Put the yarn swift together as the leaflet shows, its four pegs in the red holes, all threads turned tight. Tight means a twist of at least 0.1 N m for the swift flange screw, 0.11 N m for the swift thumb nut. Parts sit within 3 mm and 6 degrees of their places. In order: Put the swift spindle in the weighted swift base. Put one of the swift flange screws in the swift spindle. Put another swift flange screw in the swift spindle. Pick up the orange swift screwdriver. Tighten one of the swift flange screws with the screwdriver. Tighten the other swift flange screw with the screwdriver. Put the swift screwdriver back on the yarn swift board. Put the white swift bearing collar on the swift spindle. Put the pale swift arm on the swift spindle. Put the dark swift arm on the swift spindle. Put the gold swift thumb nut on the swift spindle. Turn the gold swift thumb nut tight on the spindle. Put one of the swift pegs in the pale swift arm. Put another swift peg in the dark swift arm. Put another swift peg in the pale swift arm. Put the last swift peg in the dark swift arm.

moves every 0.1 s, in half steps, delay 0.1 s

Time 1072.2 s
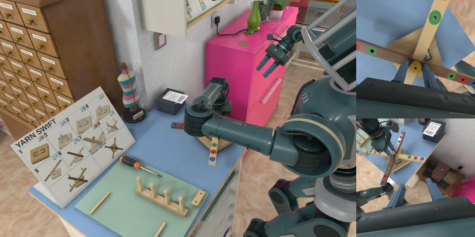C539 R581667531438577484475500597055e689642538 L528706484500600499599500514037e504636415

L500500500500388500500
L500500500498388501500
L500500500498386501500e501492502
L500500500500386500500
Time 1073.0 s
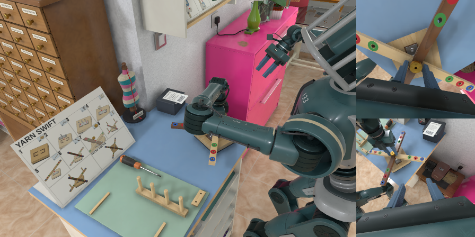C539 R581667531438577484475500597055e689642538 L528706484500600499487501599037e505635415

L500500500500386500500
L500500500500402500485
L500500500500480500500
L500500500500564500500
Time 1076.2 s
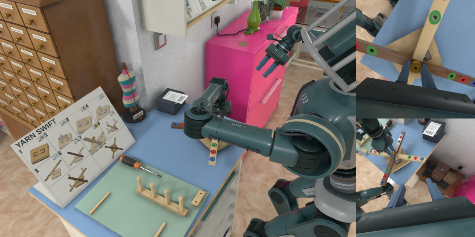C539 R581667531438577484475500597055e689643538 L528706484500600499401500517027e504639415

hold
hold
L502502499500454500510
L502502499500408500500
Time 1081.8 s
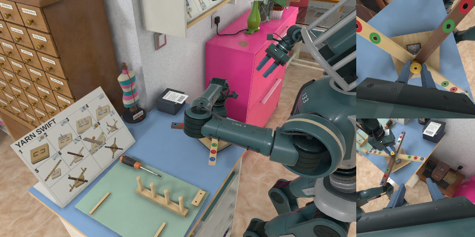C539 R581667531438577484475500597055e689643538 L528707484499600500508500400027e504638415

L502502499499548498500
L502502499499546498500
L502502499499546498500
L502502499499546498500
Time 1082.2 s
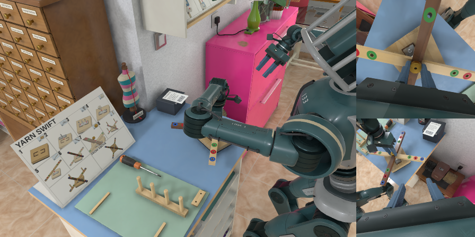C539 R581667531438576484475500597055e689643538 L528707484500600500478500403027e504638415

L502502499499536498500
L502500499499524498500
L500500500501490502500
hold
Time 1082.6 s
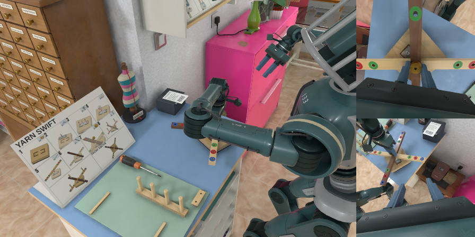C539 R581667531438577484475500597055e689643538 L528707484500600499463499407028e504638415

hold
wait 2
L498500501500500500515
hold
hold
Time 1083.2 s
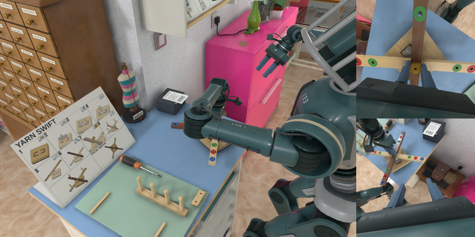C539 R581667531438576484475500597055e689643538 L528707484500600500466500406033e504638415

hold
L500498500500476500500
L500498500500434500500
L500496500500402500500
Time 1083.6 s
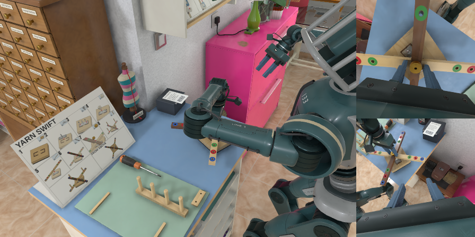C539 R581667531438577484475500597055e689643538 L528706484500600500478500402042e504638415

L500496500500392500500
L500494500500392500500
L500496500500390500500e501490502
L500496500500390500500
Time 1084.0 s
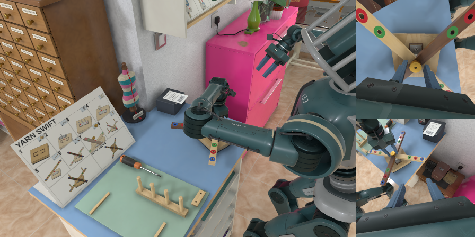C539 R581667531438577484475500597055e689643538 L528705484500600499554500416042e504637415

L500496500500390500500
L500494500502390499500
L500496500500390500500
L500496500500416500500
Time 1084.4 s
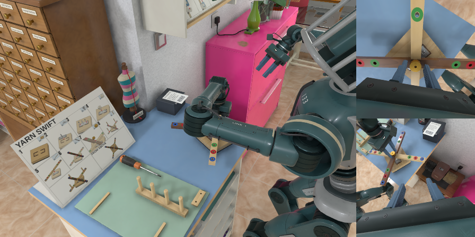C539 R581667531438576484475500597055e689643538 L528705484500600500596500471042e504636415

L500498500500458500500
hold
L500500500500498500500
hold
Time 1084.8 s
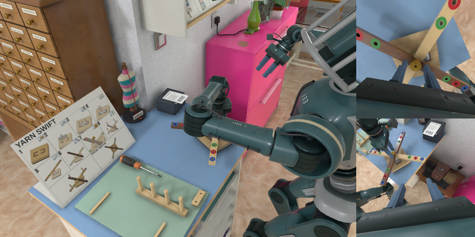C539 R581667531438576484475500597055e688643538 L528704484500600500600500509042e504636414

hold
L500488500
L499476498
L492476488504498502500
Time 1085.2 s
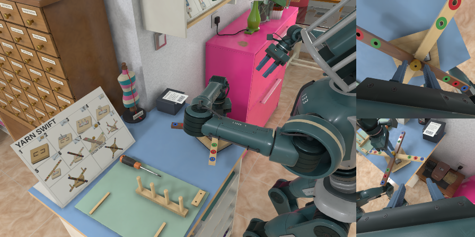C539 R581667531438577484475500597055e688643538 L528703484500600499600500509042e504636414

L482482470505496503500
L467478446510492505500e479478426
L455470428516488507500
L450470419519486507500
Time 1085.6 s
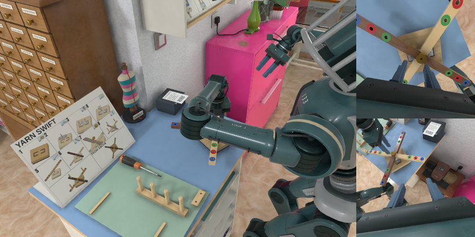C539 R581667531437576484475500597055e689643538 L523698476497600506599502514042e500631399

L447474416519486507500
L446476415519484510500
L446476412519484510500
L449478409519484507500
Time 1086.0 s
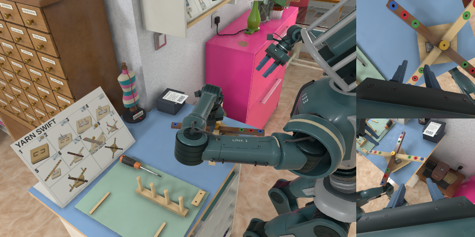C539 R581667531438576484475500597055e689643538 L513693461491598518597505524042e498631379

L453482408519486507500
L456486406518486508500
L459486403518486508500
L464488402518486508500
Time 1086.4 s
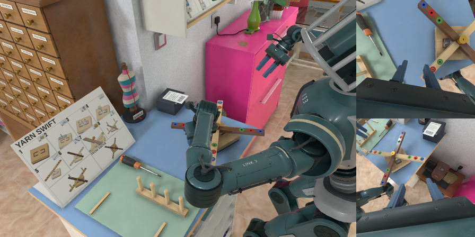C539 R581667531437576484475500597055e689643538 L501688439481593533593506536042e510637342

L468492401518486508500
L472494400518484508500
L475498397518484508500e621538407
L480504396518486508500e630542421
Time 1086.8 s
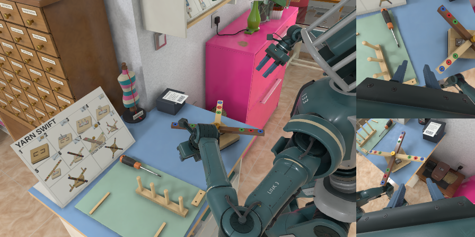C539 R581667531438576484475500597055e689643538 L495686418472586543588505547042e532644319

L484510398519486507500e635542437
L488524400519486507500e635536455
L490536406518486508500e627530470
L494550426515486508500e600522485
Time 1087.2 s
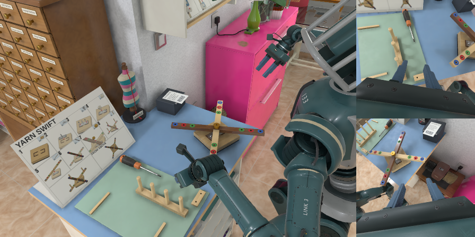C539 R581667531438576484475500597055e689643538 L491688400464578551583503555042e553650310

L498556449512488505500e569514494
L499546472508492503500e538510499
L501532486504496502500
L500516497
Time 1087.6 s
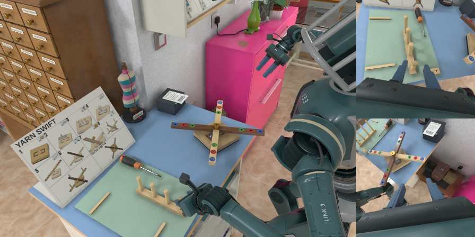C539 R581667531438577484475500597055e689643538 L490699388456571555578500562042e570654307

hold
hold
hold
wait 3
L498510504
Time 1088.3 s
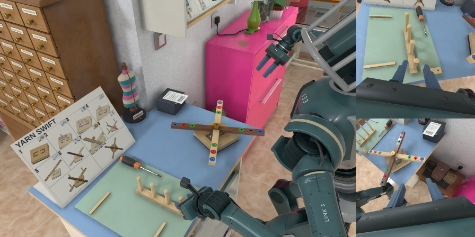C539 R581667531438577484475500597055e689643538 L490701388456571555578500562042e570654307

L495522507503500500500
L492534509
L492540512
L490538513
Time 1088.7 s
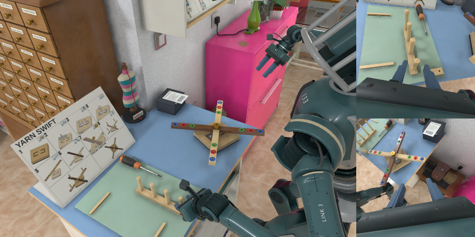C539 R581667531438577484475500597055e689643538 L489705389456570556578499563042e568655308

L491534511e478512505
L494526508
L495518504
L498510501
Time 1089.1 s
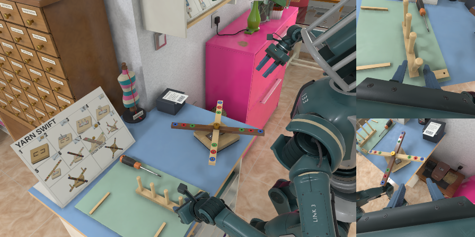C539 R581667531438577484475500597055e689643538 L488712392456570556578499562042e563656309

L498502501
hold
L500500500500500500460
L500500500500500500460
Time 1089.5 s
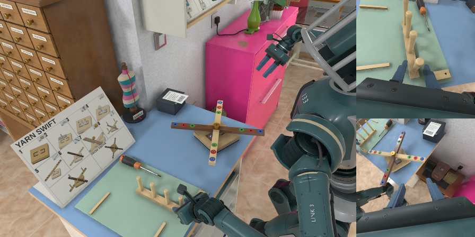C539 R581667531438577484475500597055e689643538 L487713392456570556578499563042e562656309

L500500500500498500460
L500500500500500500467
hold
hold
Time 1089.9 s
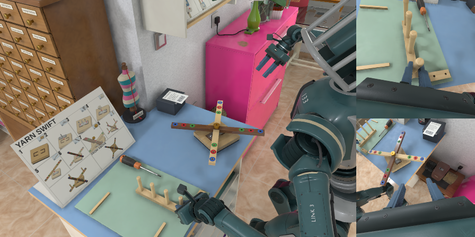C539 R581667531438577484475500597055e689643538 L487713392456570556578499563012e562656309

hold
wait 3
L500478500
L500460503
L503460516
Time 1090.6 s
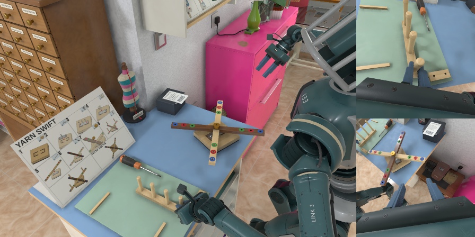C539 R581667531438577484475500597055e689643538 L487712392456570556578499563012e563656308

L505472533
L508472564500504500500e454508511
L510470589500508500500
L511472602500508500500e400474525
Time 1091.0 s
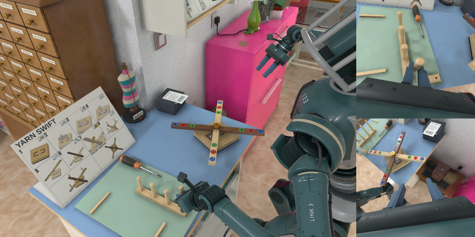C539 R581667531438577484475500597055e689643538 L489704402457570557579499561012e554656310

L510476607500506500500e379446537
L514480612502508499500e372440557
L517484612502508499500
L518486611500506500500
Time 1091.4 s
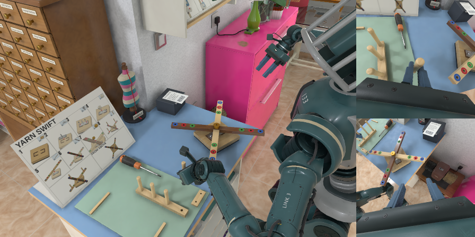C539 R581667531438577484475500597055e689643538 L492699424460570559583499556012e528645322

L521486608500506500500
L524488608502508499500
L527490606502508499500
L532490605500508500500
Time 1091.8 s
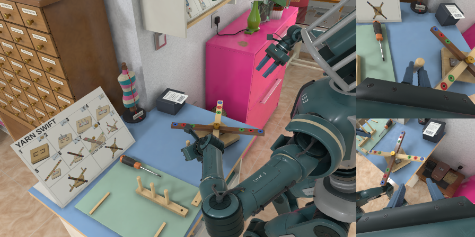C539 R581667531438577484476500597055e689643538 L497696447464571561585499552012e508637344

L536492606500508500500
L539492604500506500500
L542492601501508502500
L545494599501508502500e480492615
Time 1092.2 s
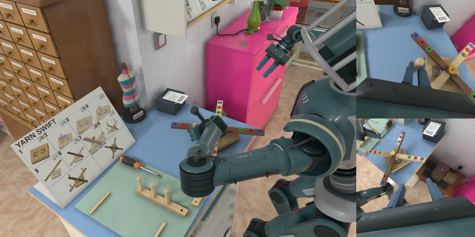C539 R581667531438577484476500597055e689643538 L505695469467571562588499548012e499635369

L549494600502508499500e487492611
L550494599502508499500e498494612
L552496595500508500500e506498608
L552496595500510500500e512500600
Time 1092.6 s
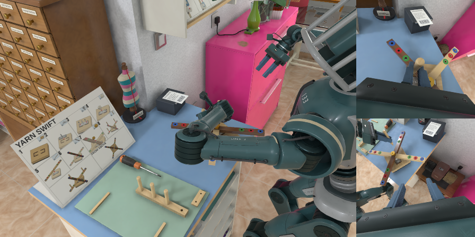C539 R581667531438577484475500597055e689643538 L514694487470571564590499543012e498633388

L554498596500510500500e519500599
L554502596500508500500e526506599
L551502593501508502500e531506592
L546508584501508502500
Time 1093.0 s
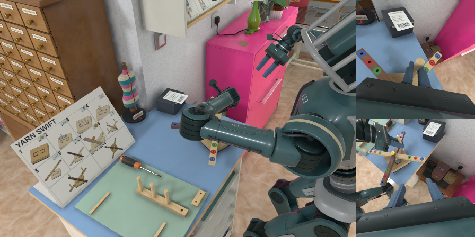C539 R581667531438577484475500597055e689643538 L527694510474571566593500537012e504634415

L537508574503506500500
L523514546502504499500
L508518519
L500514503
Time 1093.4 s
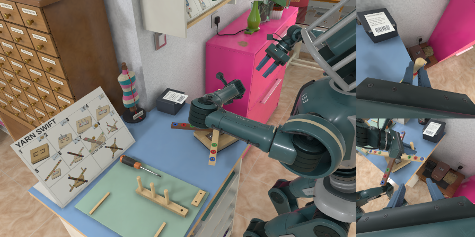C539 R581667531438577484475500597055e689643538 L534696523477571567594499533012e509637425

hold
hold
hold
hold
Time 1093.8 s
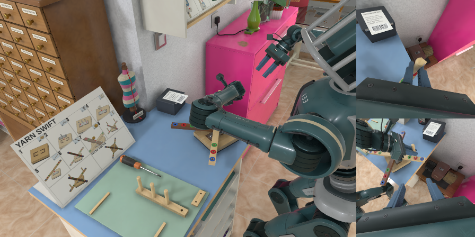C539 R581667531438577484475500597055e689643538 L534698523477570567594499533012e509638425

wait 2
L500500500
L503502500
L503504500
L503508500
L502508499
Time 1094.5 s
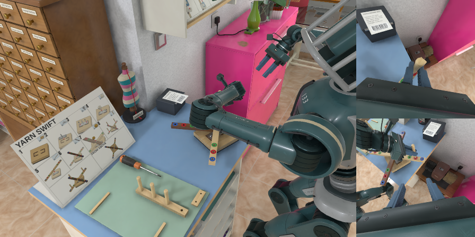C539 R581667531438577484475500597055e689643538 L534698523477570567594499533012e509639425

L500506500
L500506500
L500506500
L500508500
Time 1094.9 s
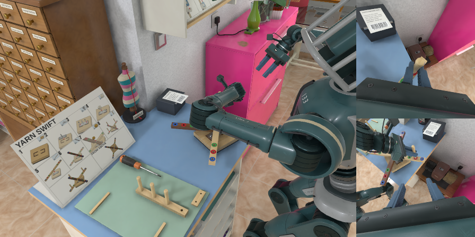C539 R581667531438577484475500597055e689643538 L535700523477570567594499533012e509640425

L500510500
L500512500
L500510500
L500508500e501498502
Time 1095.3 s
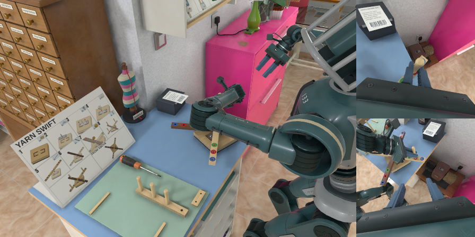C539 R581667531438577484475500597055e689643538 L534702523477570567594499533012e509641425

L500506500
L500504500
hold
hold
